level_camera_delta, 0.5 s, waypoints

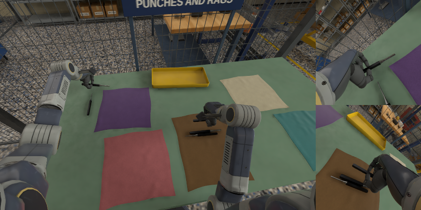R 218 538 330, 0 100 0, -4 0 100, 2, tips 18 35 107, 19 58 108, 7 45 65, -10 42 57, -22 41 52. L -383 575 589, 0 100 0, 6 0 -100, 2, tips 17 -34 107, 19 -57 108, 6 -44 64, -10 -42 57, -22 -41 52. Base. Head 0 52. Camera 1453, 0 79 61, 100 0 0

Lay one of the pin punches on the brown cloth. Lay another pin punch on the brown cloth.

R491528486500491501499t500503498i500497498m500500500r500500500l500500500 L500500500500500500498t500496498i501505497m500500500r500500500l501501501 B500500500
